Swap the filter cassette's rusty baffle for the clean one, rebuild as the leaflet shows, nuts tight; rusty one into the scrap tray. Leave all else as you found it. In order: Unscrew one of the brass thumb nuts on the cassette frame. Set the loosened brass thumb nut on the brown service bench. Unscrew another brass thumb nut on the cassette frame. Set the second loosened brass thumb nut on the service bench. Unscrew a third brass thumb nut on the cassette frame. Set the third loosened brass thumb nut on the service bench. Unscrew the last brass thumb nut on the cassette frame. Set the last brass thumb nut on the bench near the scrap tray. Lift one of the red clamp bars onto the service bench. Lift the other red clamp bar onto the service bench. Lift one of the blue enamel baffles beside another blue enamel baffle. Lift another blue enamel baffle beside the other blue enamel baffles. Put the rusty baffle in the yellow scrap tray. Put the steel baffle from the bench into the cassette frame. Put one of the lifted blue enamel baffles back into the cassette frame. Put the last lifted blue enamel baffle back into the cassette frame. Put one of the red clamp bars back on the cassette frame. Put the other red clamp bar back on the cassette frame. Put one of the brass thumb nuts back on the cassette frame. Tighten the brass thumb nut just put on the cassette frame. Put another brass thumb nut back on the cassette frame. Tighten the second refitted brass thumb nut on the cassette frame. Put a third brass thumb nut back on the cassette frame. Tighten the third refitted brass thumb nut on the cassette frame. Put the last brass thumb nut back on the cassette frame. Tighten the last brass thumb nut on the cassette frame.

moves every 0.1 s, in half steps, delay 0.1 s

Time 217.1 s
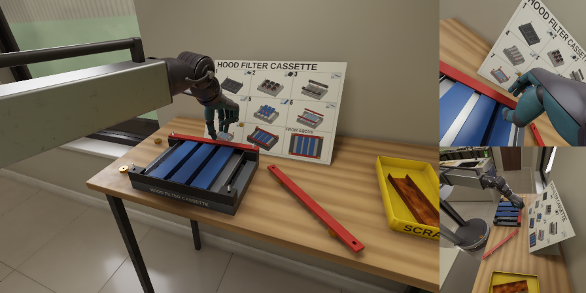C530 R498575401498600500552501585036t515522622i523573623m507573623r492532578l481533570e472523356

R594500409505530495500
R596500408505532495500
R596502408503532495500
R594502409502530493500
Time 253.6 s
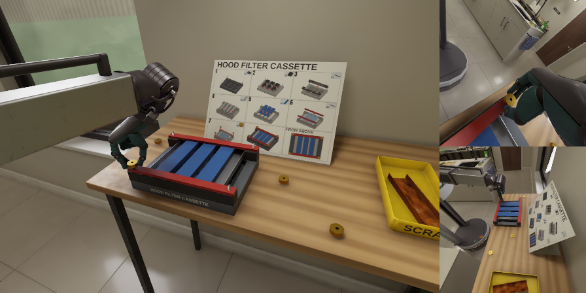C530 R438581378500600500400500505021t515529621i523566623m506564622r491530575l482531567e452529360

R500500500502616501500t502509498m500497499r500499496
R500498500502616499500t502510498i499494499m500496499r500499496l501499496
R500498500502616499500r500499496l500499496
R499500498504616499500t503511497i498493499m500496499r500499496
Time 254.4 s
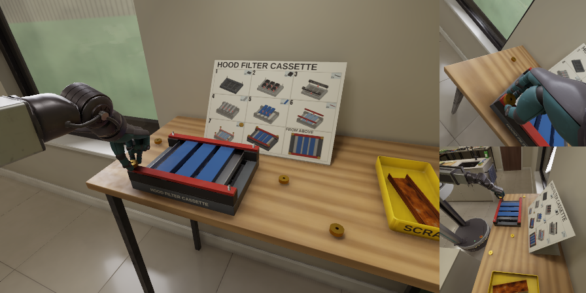C530 R438582378499600499522501597019t513530621i524566623m506563623r492528567l483530558e424529329

R496500501501606498500t505511497r500500497
R497500503499610498500
R497498503499614498500
R497498505499616498500
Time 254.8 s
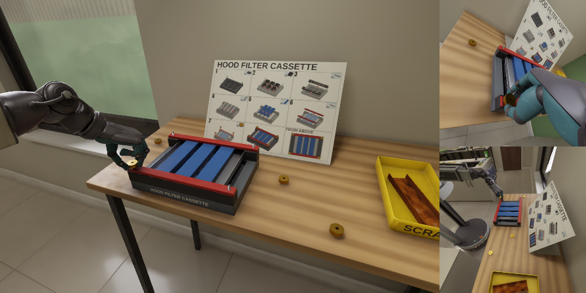C530 R438582378499600500586501550019t513530622i524565623m506563623r492528565l483531557e409529337

R497500505499616498500
R499500504498616501500
R499500504498616501500
R499500504498616501500
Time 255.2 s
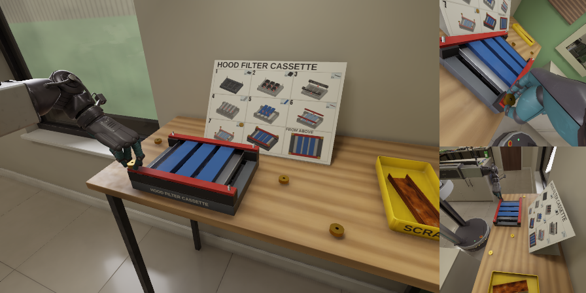C530 R438582377499600501594501465019t514530622i524565623m506563623r492528565l483531557e405529360

R501500504498602501500t504507498i499495499m500497499
R501500504496556501500t501502500i500499500m500499500r500500499
R501498504498502501500t500499500i500501500m500501500r500500501l501500500
R501500502498444501500r499500500l500500499
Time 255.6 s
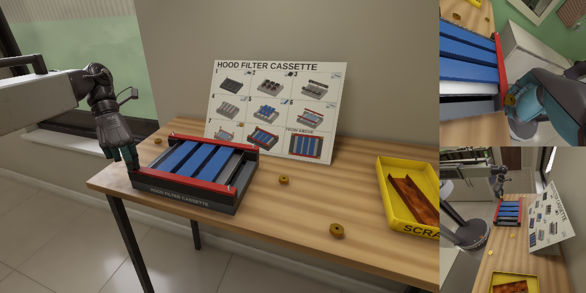C530 R438581378500600500550500414020t514530622i524566623m506563623r492528565l483531557e413529376

R501500502498404501500t500499500m500501500r500500499l499500500
R501500502500388500500t500499500i500501500m500501500r500500499l500500501
R501500502500386500500t500496500i500503500m500504500l500500501
R501498502499384498500t500494500i499507499m500507499r500500503l500500502
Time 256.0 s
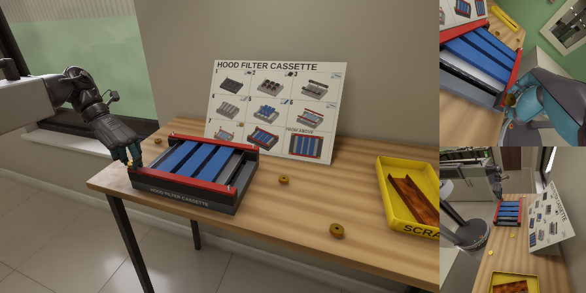C530 R438582378499600500586500448023t514528622i524567623m506565623r492528565l482530556e405529363

R502498499501384498500t501495500i500505499r500502508l500500508
R502500499502386499500t501498500i500502500m500503500r500502508l500500506
R502500499502388499500i500499500r500502508l500502510
R502498499502392499500r499502505l500502507
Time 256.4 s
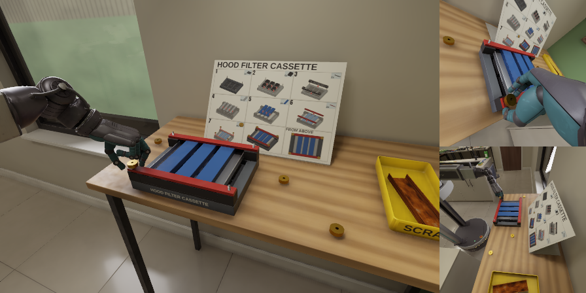C530 R438582378499600499590501543035t514523622i524573623m506572623r492529572l483530562e407529340

R502498501502396499500r499501504l500502507
R504500501502396499500l500501502
R504500501500396500500l500500502
R503500503501392502500
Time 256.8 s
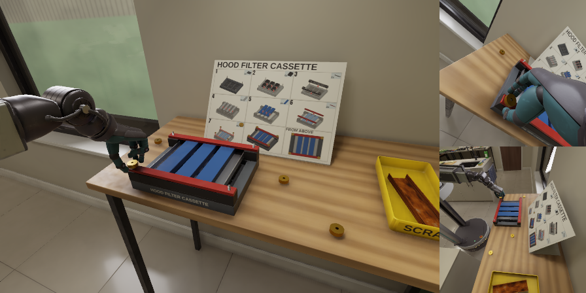C530 R438582378501600499530501595034t515523622i524571623m506572623r491531578l482532569e421529329

R501500504501388502500
R501500504501386502500
R501500504499384502500
R501500504497384503500
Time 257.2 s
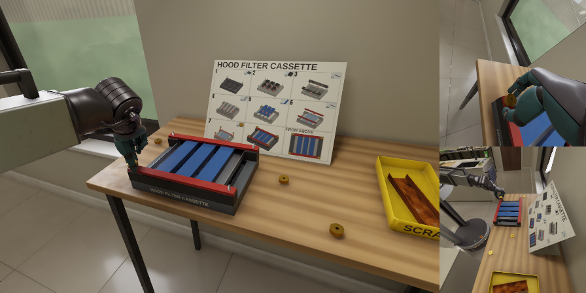C530 R438582378502600500459501591034t515523622i524571623m506572623r491531578l482532570e441529336

R501500504497386503500t500501500i500498500m501498500
R499500502499386502500t500505500i500494500m501495500
R499500502498388501500m500494500
R501498502496424501500t500505500i500494500m500494500
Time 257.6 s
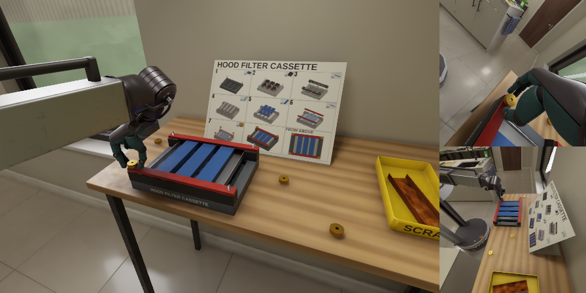C530 R438582378501600501401501516030t515524622i524569623m506570623r491531578l482532570e452529356

R499498502497468503500t500504500i500495500m500494500
R501500502t500501500i500498500
R501500502498500501500t500504499i499497500m500498499
R501500502498504501500t501509497i499495499m500497498r501499496l501500498
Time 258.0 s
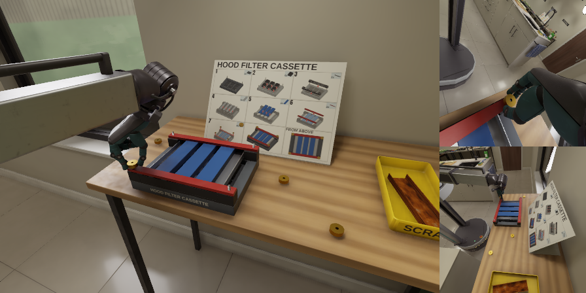C530 R438581378500600501402500482022t515528622i524565623m506564624r491531578l482532570e452529366

R502500501500540500500t501513495i499493498m499495497l502499496
R502500499500586500500t501512496r501499496
R499500498500608500500t501512497i499491498m500494498r500499496l501499496
R500500500502614499500r500499496l501499496
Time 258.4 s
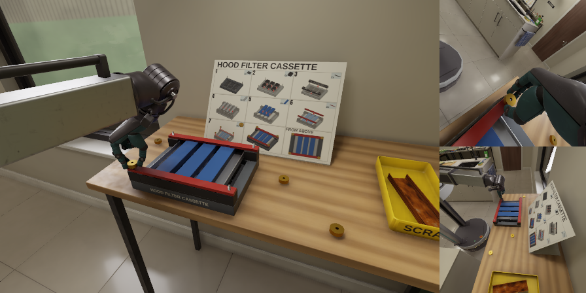C530 R438582378500600500400500504020t515530621i524565623m506563623r492530576l483531567e452529358

R500498500502614499500t503512497r500499496l501499496
R499498498502614499500t504512496r500499496l501500496
R499500498502614499500r500499496
R499498498504614499500
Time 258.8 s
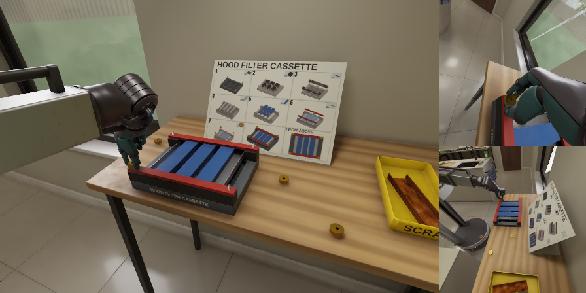C530 R438582378500600499447501585019t513529622i524564623m507563623r492529571l484530561e442529337

R499498498504612499500t505512497r500499496l500500498
R498498501502606499500
R496498501501604498500i498491498m499494498r500500496l500500498
R496498501501604498500
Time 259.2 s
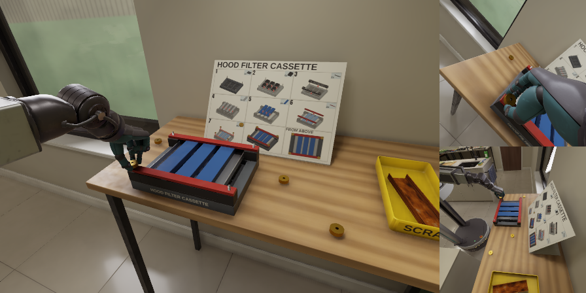C530 R438582378499600499519501598019t514530622i525565623m507564623r492528568l484530559e423529329

R496498501502606499500
R497498503500608500500r500500497l500501500
R497498503499612498500
R497498503499616498500
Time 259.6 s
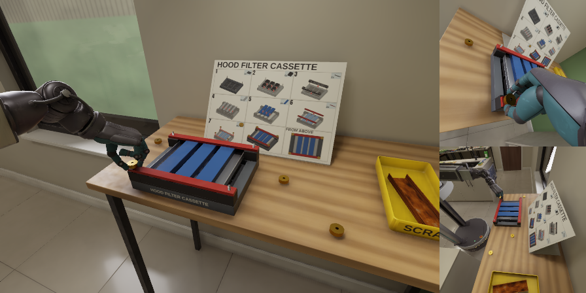C530 R438582378498600500589501546019t514530622i524565623m506564623r492528565l484531557e408529338

R497498503499594498500
R499498504498548499500
Rt506511496i498490498r499501498
R499498502
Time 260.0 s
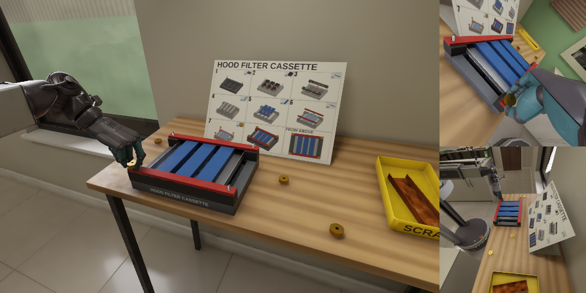C530 R438582378500600501599500485019t513530622i524565623m506564623r492528564l483531556e403529355

hold
R499498502500510500500t507516494i498487497m500491496r500501499
R499498502500534500500t507521492i497484496m500488495
R501498502500552500500r500500499
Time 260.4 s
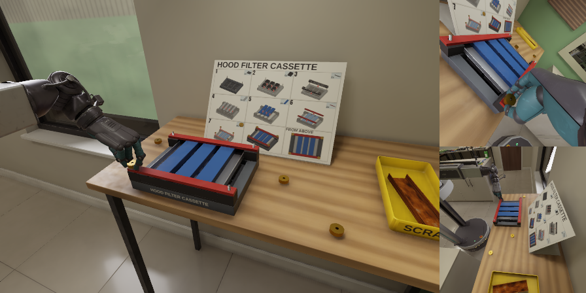C530 R438582378500600500598500480019t514530622i524565623m506564623r492529564l483531556e403529356

R501498504500556500500
R499498504500546500500
R499498504498524501500
hold
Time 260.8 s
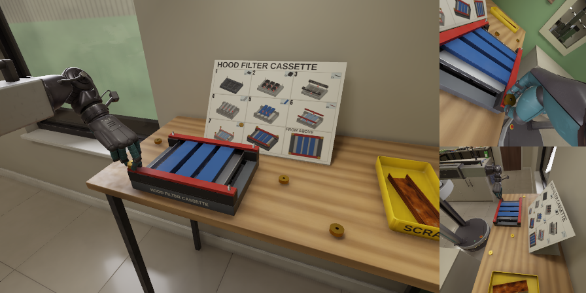C530 R438582378500600500584500445018t514530622i524564623m506563623r492529564l483531556e406530366

hold
Rt507518493i498488497m499491496
Rt503507498i499496499m500497499
Rt500499500i500501500m500501500r501500500l501500500
R501498502r501500500l501500500
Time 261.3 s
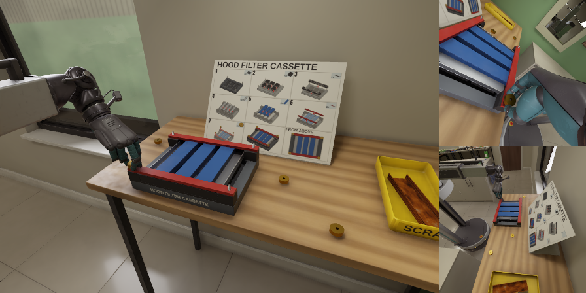C530 R438582378500600500582500443019t513530622i524565623m506564623r492529564l483531556e406530367

Rt500499500r499500500l499500500
Rt501499500i499500500m500500499r499500500l499500500
Rt501497500i500502500m500502500
R500494500t501493500i500507500m500506500r500500503l501500504
R500484500t501493500i500508499m500509499r500501507l500500505
